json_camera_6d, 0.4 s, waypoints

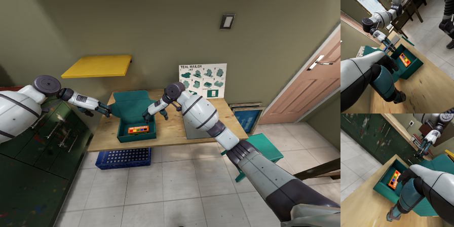R -89 39 747, -4 59 81, -98 12 -13, 107, tips 21 -7 153, 30 120 155, 6 120 154. L -428 5 686, -2 48 88, -100 3 -3, 80, tips 21 -8 153, 30 -108 155, 6 -108 155. Base. Head -4 47. Camera 1489, 0 -68 -73
{"right": {"position": [-0.089, 0.039, 0.747], "rotation": [0.172, 0.798, -0.577, -0.984, 0.117, -0.133], "gripper": 0.107, "thumb": [0.021, -0.007, 0.153], "index": [0.030, 0.120, 0.155], "middle": [0.006, 0.120, 0.154]}, "left": {"position": [-0.428, 0.005, 0.686], "rotation": [0.038, 0.876, -0.480, -0.999, 0.025, -0.033], "gripper": 0.080, "thumb": [0.021, -0.008, 0.153], "index": [0.030, -0.108, 0.155], "middle": [0.006, -0.108, 0.155]}, "base": [0.000, 0.000, 0.000], "head": [-0.074, 0.818]}

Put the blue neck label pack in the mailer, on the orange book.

{"right": {"position": [0.030, 0.021, 0.773], "rotation": [0.230, 0.762, -0.605, -0.973, 0.161, -0.167], "gripper": 0.090, "thumb": [0.021, 0.002, 0.153], "index": [0.030, 0.111, 0.155], "middle": [0.006, 0.111, 0.155]}, "left": {"position": [-0.428, 0.005, 0.686], "rotation": [0.038, 0.876, -0.481, -0.999, 0.025, -0.034], "gripper": 0.080, "thumb": [0.021, -0.008, 0.153], "index": [0.030, -0.108, 0.155], "middle": [0.006, -0.108, 0.155]}, "base": [0.000, 0.000, 0.000], "head": [-0.075, 0.818]}
